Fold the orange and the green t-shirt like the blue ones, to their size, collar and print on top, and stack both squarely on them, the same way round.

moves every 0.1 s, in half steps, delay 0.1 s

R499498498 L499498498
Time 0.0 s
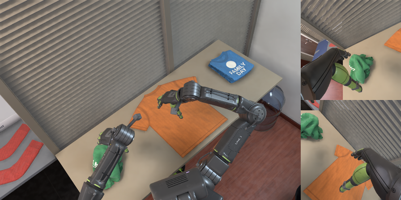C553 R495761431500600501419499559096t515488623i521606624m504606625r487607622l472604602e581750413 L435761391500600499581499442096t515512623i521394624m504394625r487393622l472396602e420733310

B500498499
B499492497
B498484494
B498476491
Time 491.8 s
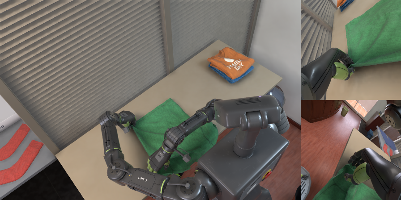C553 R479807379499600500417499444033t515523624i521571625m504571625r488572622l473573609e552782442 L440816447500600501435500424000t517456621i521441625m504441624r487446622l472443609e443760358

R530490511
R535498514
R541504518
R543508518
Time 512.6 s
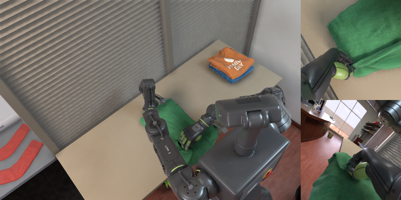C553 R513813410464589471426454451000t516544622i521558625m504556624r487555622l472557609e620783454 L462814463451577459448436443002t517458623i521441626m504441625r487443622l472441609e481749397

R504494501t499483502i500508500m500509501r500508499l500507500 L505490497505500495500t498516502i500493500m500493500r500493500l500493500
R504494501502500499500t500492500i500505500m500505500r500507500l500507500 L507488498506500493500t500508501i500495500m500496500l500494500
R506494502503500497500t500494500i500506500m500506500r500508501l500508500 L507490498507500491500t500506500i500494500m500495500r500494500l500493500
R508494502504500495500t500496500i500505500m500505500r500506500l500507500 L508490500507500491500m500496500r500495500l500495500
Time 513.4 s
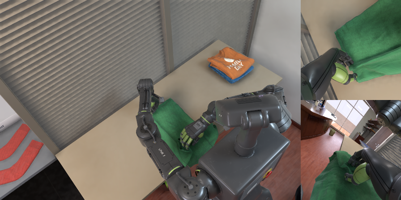C553 R517811413468591475424459449033t515523624i521571625m504571625r487571622l473573610e621780455 L466810464460585467442448437033t515477625i521429625m504429625r487429622l472427609e472749393

R517486513506500493500r500501500 L516474501512500487500t500501500i500499500
R518484516504500493500i500501500m500501500r500501500l500501500 L516472501513500485500t500501500i500499500m500499500r500499500l500499500
R521482521504500493500 L515472498511500484500
R523482521506500493500 L514472496510500486500
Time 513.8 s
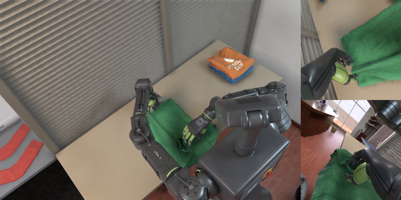C553 R521808417473594478422465448035t515522624i521572625m504572625r487573622l473574610e624776457 L470806465469592475437460433035t515478625i521428625m504428625r487428622l472426609e465747389

R524482524507500491500 L511474491512500487500
R522480525507500491500 L508474486512500487500
R521480529507502491500 L506476479510500488500
R519480537507502491500 L507476477510500488500
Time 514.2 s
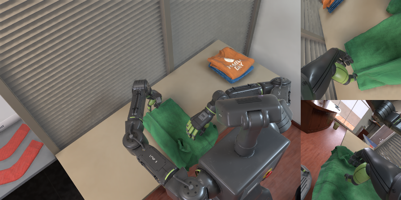C553 R526804423478596482420472447035t515522624i521572625m504572625r487573622l473574610e628770458 L472800464478596483433472431036t515478625i521428625m504428625r487427622l472425609e458747384

R517478542507502491500 L508476471510500488500
R515476548507502491500 L509476467510500488500
R516476554507502491500 L509476463510500488500
R515474558507502491500 L508476459510500488500e465500455
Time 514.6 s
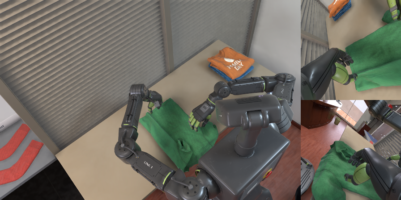C553 R530800433484598487417480447035t515522624i521572625m504572625r487573622l473574610e630764460 L475796458487599490432483429036t515478625i521428625m504428625r487427622l472425609e451749375

R513474562507502490500 L505476452510500488500
R513472564509502490500 L506476450508500488500
R511474563507502491500 L504480451507500490500
R511476557506502493500 L502482457507500491500
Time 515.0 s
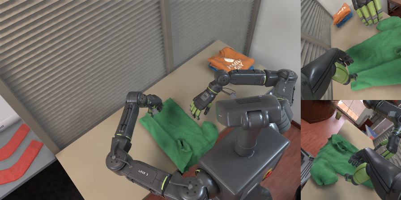C553 R534795445490599492416487448035t515522624i521572625m504572625r487573622l473574610e631760461 L476792450494600495431493428036t515478625i521428625m504428625r487427622l472425609e443749364

R507482540504502495500 L501488467504500493500
R504488524503502497500 L502490478504500495500
R501494511 L501494488
hold
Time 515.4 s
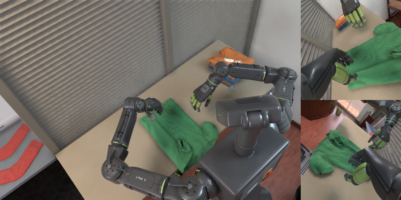C553 R536791456493600495414491449036t515522624i521572625m504572625r487573622l473574610e631758462 L477789443499600500430499428036t515478625i521428625m504428625r487427622l472425609e439751356

hold
R501498496
hold
hold
L501500498
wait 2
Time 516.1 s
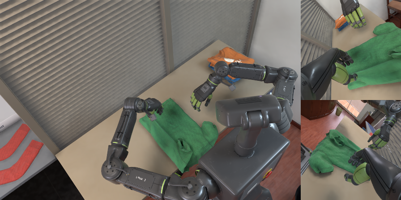C553 R536791456493600495414492449036t515522624i521572625m504572625r487573622l473574610e631758462 L477789443500600499430499428036t515478625i521428625m504428625r487427622l472425609e439751356

hold
R496498499 L502498492
R493498502 L507498490
R487498509 L513498483
R483498516501500498500 L519498476
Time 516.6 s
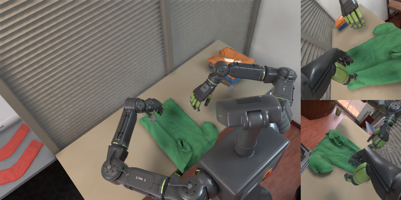C553 R535791456493600495414492449036t515522624i521572625m504572625r487573622l473574610e630758462 L477789442500600499430499428036t515478625i521428625m504428625r487427622l472425609e439751355

R477500521 L527498470
R470500525502500499500 L533498466
R464500531 L543498460
R459502536502502499500 L549500458
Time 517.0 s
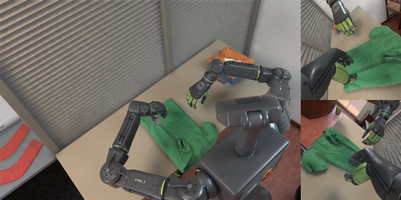C553 R530791461494600495414493449036t515522624i521572625m504572625r487573622l473574610e624760464 L483789437499600499430499428036t515478625i521428625m504428625r487427622l472425609e437752352

R456504537503502497500e446502516 L556500458e495498488
R455506539 L560500459501502498500e498498493
R455506539502500499500 L560502465
R456508537502500499500 L558502471
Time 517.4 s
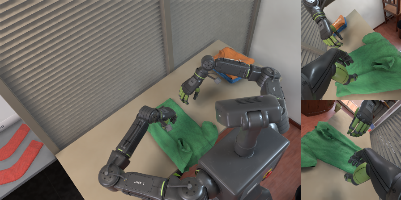C553 R521793470496600496414495450036t515522624i521572625m504572625r487573622l473574610e612761468 L494790428500600500430499428036t515478625i521428625m504428625r487427622l472425609e436752349

R459508534505502497500 L554504480
R462510531 L551504488
R465510527502502499500 L555504497500502500500
R469512522502502499500 L559506504
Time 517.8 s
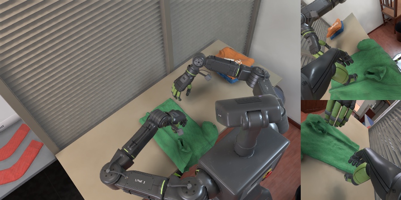C553 R512795479498600498413497450036t515522624i521572625m504572625r487573622l473574610e601762469 L506791424500600500430500429036t515478625i521428625m504428625r487427622l472425609e438753352

R472512519 L565508512
R475512516502500499500 L569510520
R478512510503500497500 L572512525
R481512507 L571514527501502498500e539508559
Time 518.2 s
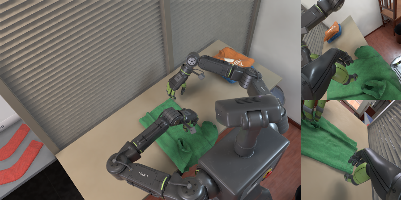C553 R506798484499600499413498451036t515522624i521572625m504572625r487573622l473574610e593762469 L520793426499600499429499429036t515478625i521428625m504428625r487427622l472425609e444755363

R482514503 L567516527
R485516502502502501500 L561516528
R485520502 L554518524502500501500
R485522502 L544518521
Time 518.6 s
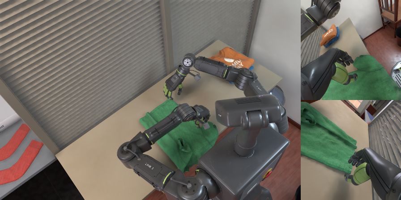C553 R502802485500600500413500451036t515522624i521572625m504572625r487573622l473574610e588763469 L534797433500600499429499430036t515478625i521428625m504428625r487427622l472425609e453757376

R484524498 L535520516
R487524496 L526524512
R488524497 L521526508
R490524497 L517526507
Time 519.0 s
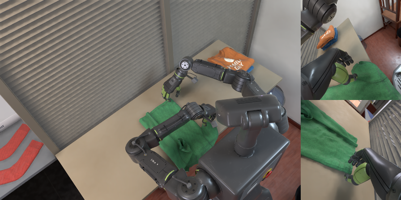C553 R499807486500600500413500451036t515522624i521572625m504572625r487573622l473574610e585765467 L543802437500600500429499430036t515478625i521428625m504428625r487427622l472425609e460760381

R493520496 L513524506
R493516494 L510522503
R495514495 L506518500
R497510495 L504514499
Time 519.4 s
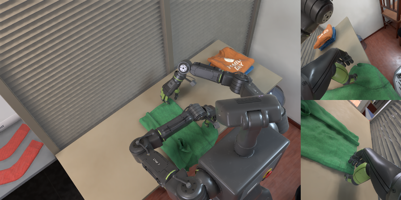C553 R497812486500600500413500451036t515522624i521572625m504572625r487573622l473574610e582767466 L545807439500600500429500430036t515478625i521428625m504428625r487427622l472425609e463763382

R497506495 L501508498
L501504498
R499500496
hold
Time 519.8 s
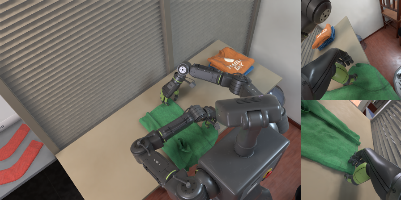C553 R496815486500600500413500451036t515522624i521572625m504572625r487573622l473574610e582768466 L546810439500600500429500430036t515478625i521428625m504428625r487427622l472425609e464765382

hold
hold
R501498498 L501502498
R501502498 L501510498
R501506496 L501516496
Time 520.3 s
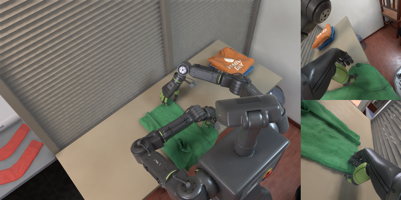C553 R496815486500600500413500451036t515522624i521572625m504572625r487573622l473574610e582768466 L546810439500600500429500430036t515478625i521428625m504428625r487427622l472425609e464765382

R499508496 L503518497
R499508496 L503518497
R501508496 L504518495
R501510498 L501518496
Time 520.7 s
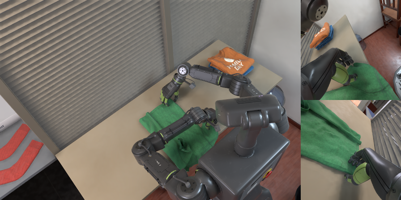C553 R496816486500600500413500452035t515522624i521572625m504572625r487573622l473574610e582769465 L547815439500600500429500430036t515478625i521428625m504428625r487427622l472425609e465768382

L501518498
Rm500502501 L501516498
R502508499 L501510498
Ri499502501 Lt501500500
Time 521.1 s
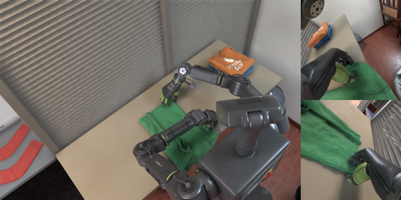C553 R496817486499600500413499451034t515522624i521571625m504571625r487573622l473574610e581769465 L547818439500600500429500430036t514479625i521428625m504428625r487427622l472425609e466769381

Rm500503501 L499508498
L499506498t502499500
R502506499i500503501 L499504498
Rt501503500i500499500m500501501r500494500l500494500 Lt501496500i500502500m500501500r500506500l500506500
Rt501507499i500496499m500499500 Lt502490498i500505499m500502499
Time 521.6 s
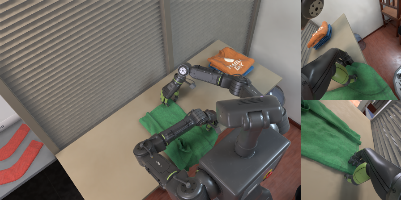C553 R496816486499600500413499451035t515522624i521572625m504572625r487573622l473574610e581769465 L548818439499600500429499430037t514480624i521428625m504428625r487427622l472425609e466769382

Rt500502500i500498500m501500500r500495500 Lt502485497i500508499m500504499
Rt500505499i500496499m500499500r500497500l500498500 Lt502485497m500504499r500502500l501502500
Rt500506499i500495499m500499500 L501502498t501490498i500504499r500502500l501502500
Rm500499500l500499500 Lt500497500m500502500r500503500l500503500
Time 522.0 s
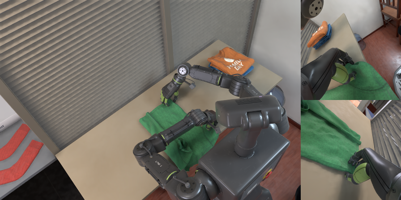C553 R496817485499600500413499451029t515526624i521570625m504570624r487566622l473569610e581769465 L547818439500600500429500430021t515469622i521435625m504431624r487433622l472431609e466770382

Rt500502500i500497500r500499500l500499500 L499502498t500502501i500500501r500503500l500503500
Rt500499500r500499500l500498500 L499502498t500504502i500499501
Rt500497501r500499500 L499504498r500502500l500502500
R504508499t500497501i500499501m500499501r500499500 Lr500502500l500502500
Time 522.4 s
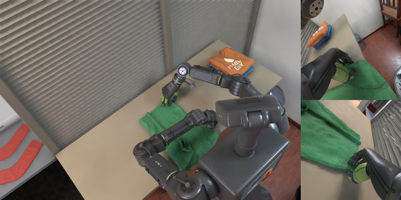C553 R496817486499600500413499451023t515531623i521567625m504570624r487565622l473567610e581769465 L547818439500600500429500430016t516466622i521437625m504433624r487437622l473435609e466770381

Rt500502500i500497500m500498501 Lt499505501l500501500
Rt501507498i500495499m500496500r500499500l500499500 Lt499506502i500498501m500500501r500498500l500498500
R504508499t501513496i499492498m500494499r500498500l500498500 Lt500504501i500499500m500499501r501500500l500499500
Rt501513496i499491498 Lt500499500i500501500m499500500
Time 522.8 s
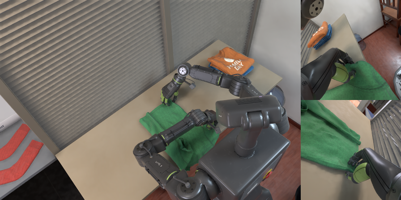C553 R496817486499600500413499451021t516531623i521566625m504569625r487564622l473566610e581769465 L548818439500600500429500430017t516466623i521436625m504433625r487438622l472436609e466770381

Rt500508498r500498500l500498500 Lt500495499i500504499m500502499r500502500l500502500
Rt500503500m500498500r500498500l500498500
Rt500505499i500494499m500496500r500498500l500498500 L499504498t501490497i500506498m500503499
R504506499r500498500l500498500 Lt501485495i500507498m500504499
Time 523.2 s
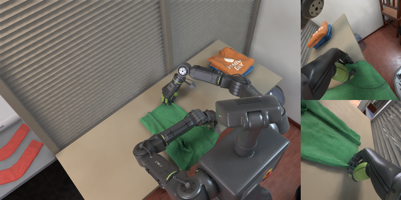C553 R496817486499600500413499451004t516542620i520559624m504564624r488561622l473563610e581769465 L547818439500600500429500430014t516465623i521438624m504434624r488439622l472436609e466770381

Rt501512495i500490497m500495499r500498500l499497500 Lt502481492i499510497m500505499
Rm500495499r500497500 Lt502483493i499510497m500505499r500501500l500501500
R505508497t501510496i500491497l500498500 L501502498m500504499r500502500l500502500
Rt501508497i500491498r500498500l500498500 L501504498r500502500l500502500
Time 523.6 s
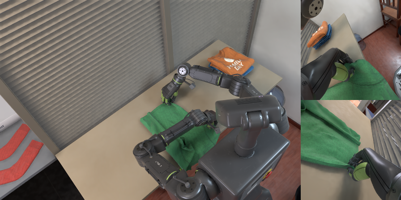C553 R496817486499600500413499451000t516544620i521559624m504559623r488558622l472560610e581769465 L547818439500600500429500430002t516458621i520442623m504439623r487439622l472437609e466770381

Rt500507498i500492498m500498500r500498500 Lt502486494i500509497r500502500l500502500
Rt500505498i500493498l500498500 Lt502488496i500508498m500502500r500502500l500502500
Rt501511496i499490497m500497499r500498500 Lt502483493i500511497m500503500
R507508498 Lt502482492i500512496m500504499
Rt502517492i499487495m500495498l500499500 Lt502480490i499513495m500505498r500502500l500502500
R504508499t502519491i500486494m500494498r500499500
Ri500485494l500499500
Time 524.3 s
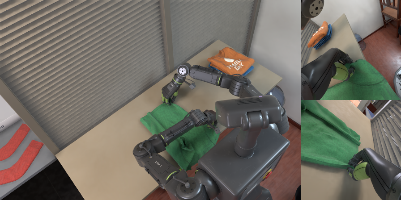C553 R496817485499600500413499452000t516544621i520558625m504558624r488555622l473557610e582769465 L547818439500600501429500430001t516457622i521442624m504441624r487443622l472441609e466770381

R504506499
Rt502519491l500499500 Li500514495
Ri499484494m501494497r500499500 L500504500
hold
L501504498t503479490m501505498
R504508499l500499500
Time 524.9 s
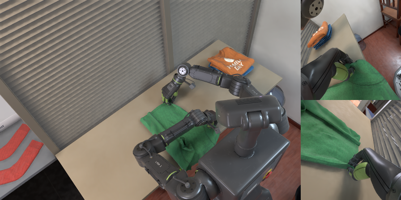C553 R496817485499600500413499451000t516544621i520558625m504558624r488553622l473556610e581769465 L547818439500600500429500430001t516457622i521442624m504441624r488444622l472442609e466770381

Rm500493498
Lr500501500l500501500
Rt502520491
R502508501i500483494 L500502500
R501506504r500499500 L498500501
R498506508t502521490m501493497l500499500 L496498505
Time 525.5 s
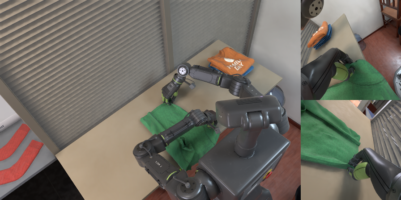C553 R496816485499600500413499451000t516544622i520558625m504557625r488553622l473555610e581769465 L547818439500600500429500430001t516457622i521442624m504442624r488445622l472443609e466770381

R493506510i500483493m501492497r500499500 L493496509
R490504512r500499500 L490492512
R488502511 L490488512i499515494
R488500511i498483493 L493486510
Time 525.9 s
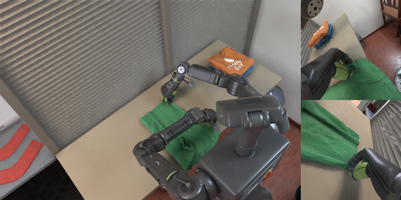C553 R494816488500600499413499451000t517543622i522558626m505557625r488552622l473554610e578768465 L546817442500600500429500430000t516457622i521441625m504442624r488445622l472443609e466769382

R490500512l500499500 L493488509
R491498510 L494490507
R494498507 L495492505
R497498503i499482493
